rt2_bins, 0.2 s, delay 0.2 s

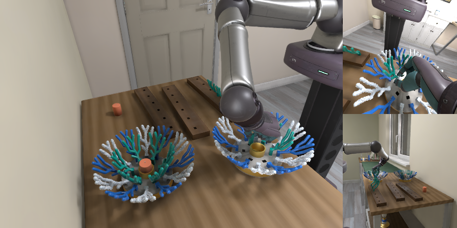R 429 131 70, -6 -36 -93, -99 12 2, 0, tips 15 35 124, 16 57 125, 6 45 62, -10 42 56, -22 42 51. Base. Camera 810 531 508, -25 -78 -57, -94 34 -6

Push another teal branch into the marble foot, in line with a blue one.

0 128 128 125 128 128 128 255 128 128 128 128 128 128 128 128 128 128 128 128 128 128 128 128 128 128
